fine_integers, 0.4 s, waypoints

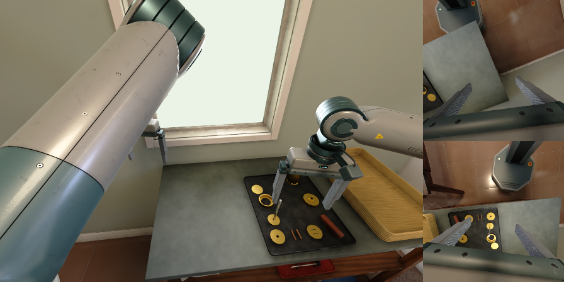R 487 -193 325, 0 0 -100, 0 100 0, 128. L 640 333 288, 0 0 -100, 0 100 0, 128. Base. Head 8 35. Camera 144 9 753, 81 12 -58, 14 -99 0
48688,-19323,32516,-11,-31385,-45,12800,64045,33337,28843,-8,-31391,-44,12800,0,0,0,1407,6167

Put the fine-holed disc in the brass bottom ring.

48666,-19204,32549,-9,-31403,-14,12800,64027,33456,28832,-6,-31402,-21,12800,3043,-8131,1219,1407,6167
